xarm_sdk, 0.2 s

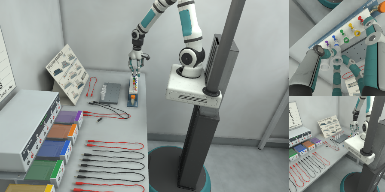R 419 -182 183, 2 0 -100, 98 20 2, 16, tips 0 -15 145, 89 -29 145, 10 13 146, -9 13 146, -89 -29 145. Base. Camera 143 1178 843, 12 -84 -53, -98 -19 9
arm.set_servo_cartesian([418.8, -181.8, 183.5, 178.7, 0.1, 101.8])
arm.set_gripper_position(85)
arm.move_thumb(0.0, -14.8, 145.0)
arm.move_index(89.5, -28.7, 145.3)
arm.move_middle(9.7, 13.3, 145.9)
arm.move_ring(-9.4, 13.4, 145.7)
arm.move_little(-88.9, -28.8, 144.8)
base.move(0.0, 0.0, 0.0)

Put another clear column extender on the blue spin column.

arm.set_servo_cartesian([417.2, -180.7, 171.4, 178.7, 0.1, 101.8])
arm.set_gripper_position(2)
arm.move_thumb(0.0, 11.7, 125.0)
arm.move_index(89.4, -28.6, 145.3)
arm.move_middle(-6.3, -8.7, 127.4)
arm.move_ring(5.6, -8.1, 128.2)
arm.move_little(-89.1, -28.9, 144.6)
base.move(0.0, -0.1, 0.0)
